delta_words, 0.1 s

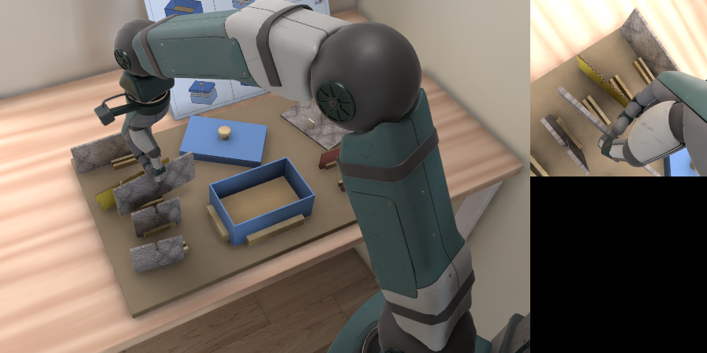R -137 679 569, 35 83 -44, -53 56 64, 0, tips 19 38 123, 19 51 108, 6 44 68. Base. Camera 777, 5 76 65, 100 -6 0

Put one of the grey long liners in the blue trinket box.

R right 4 up 36 cw 1t502505499i500499500m500500500 B500500500
